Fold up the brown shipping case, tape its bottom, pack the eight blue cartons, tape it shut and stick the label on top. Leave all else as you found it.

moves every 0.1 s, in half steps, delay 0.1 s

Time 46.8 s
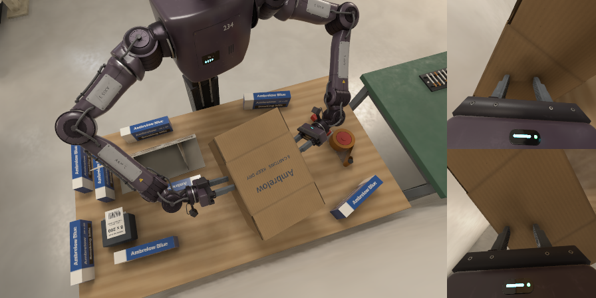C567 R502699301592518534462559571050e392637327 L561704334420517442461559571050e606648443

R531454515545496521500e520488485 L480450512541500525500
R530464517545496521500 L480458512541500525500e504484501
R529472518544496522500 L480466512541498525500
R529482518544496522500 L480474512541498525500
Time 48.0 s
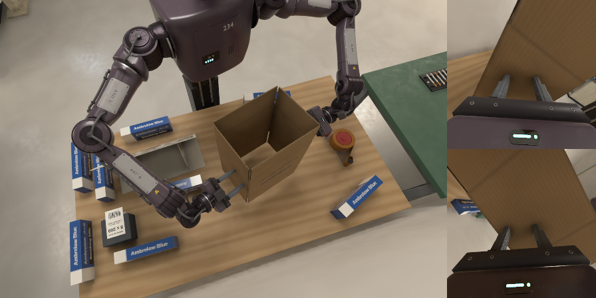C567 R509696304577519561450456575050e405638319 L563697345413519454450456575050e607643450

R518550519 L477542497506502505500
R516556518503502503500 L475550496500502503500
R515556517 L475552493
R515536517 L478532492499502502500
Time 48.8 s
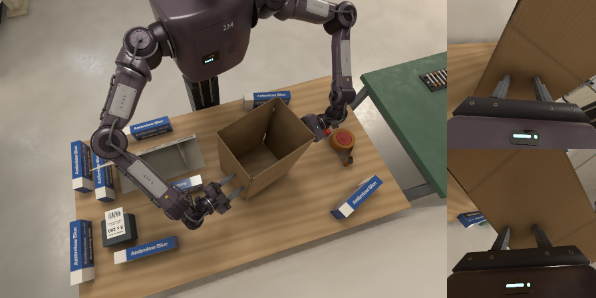C567 R509710305576517563452450572050e413646319 L562710346413518454451450572050e605650445

hold
R503502505 L493500502
R487502494499500502516 L510498513500502500540
R458494476496500502500 L539494531498502496540
R438476463492500501500 L560480543492504488540
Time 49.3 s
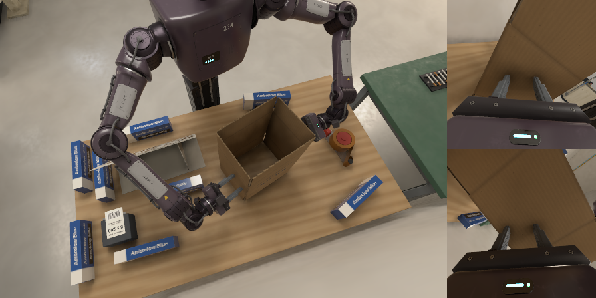C567 R507711303575518563452450572050e413646319 L564710348413518455452450572050e605650446

R450434473483500502500 L546442535478512467540e515432520
R474392487473498501500 L521404519461522443540
R490372497466496501500 L507382511453530431540
R496368502465494502500e466398514 L502376507452534428534
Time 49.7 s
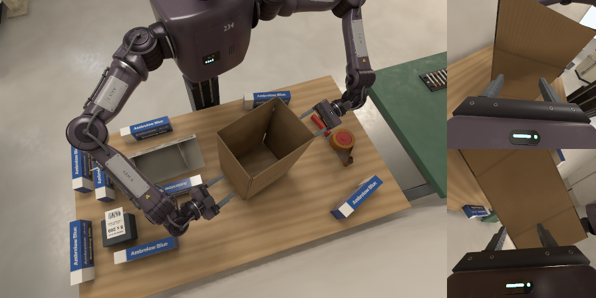C567 R498694298575528560452462579066e404633319 L573696354416535459451483585083e608636452

R496370505465494502500e468410521 L503374505454540430500
R497376513463496501500e468432531 L502376504456546431500
R490410551462494503500e453462539 L492384501458552431500
R482450586462490506500e446490541 L473398501462558429500
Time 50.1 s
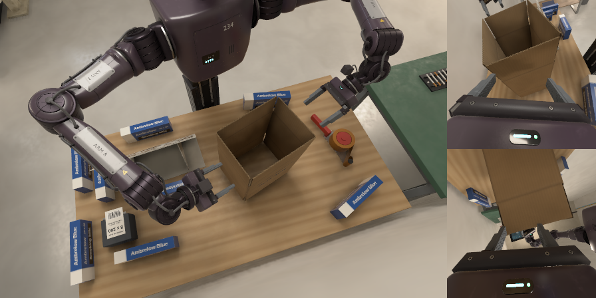C567 R498667300573545552450484585066e395615325 L574669355431563465484534593110e608624456

R479480583469490503500 L440428501468566431500
R484494559478494502500 L414458498473568435500e495432424
R493500528489496501500 L403484493480566442500e488420426
L407498494485558449500e479424427
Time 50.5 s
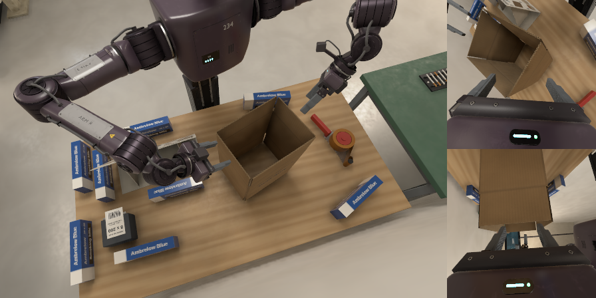C567 R494663316569558544445501584066e384614334 L560656354455586476548546574110e608612445

L436502497489544463500e477440443
R500498503 L466500501493530477500e481454467
L489498504496516489500e490476484
L499500507e495492493
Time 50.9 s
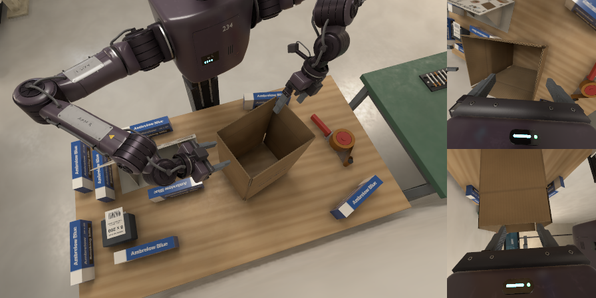C567 R494663315568558545445500583066e384614334 L548656353472594481578534552110e603598434

hold
L500498503
hold
hold
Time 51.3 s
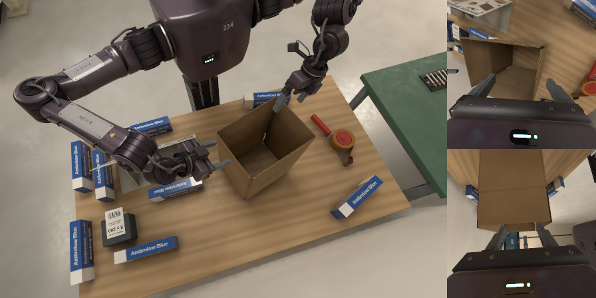C567 R495663316568558545445501583066e384614334 L548656353472594481579534551110e603597433

hold
R497498503
hold
hold
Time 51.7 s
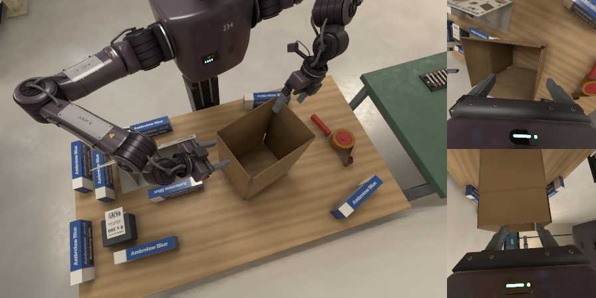C567 R494663316568558545445500583066e383614334 L548656353472594481579534551110e603597433

R500500503
hold
R500512503 L500516500
R500534500 L500544497502500501500
R506546502502502501500 L494560495
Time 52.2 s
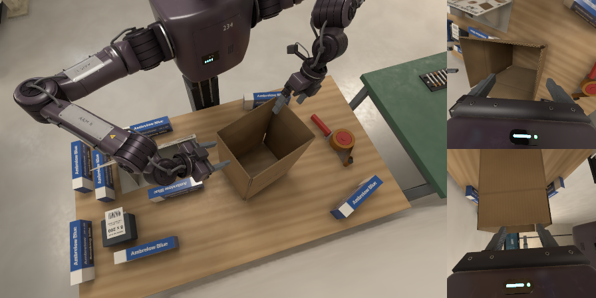C567 R494665316568558545445500583066e384615334 L548659353471594481579534552110e603598433

R517544508 L486560492
R526530519500500500500 L476542486
R536514529 L464518481
R541506533 L461506479
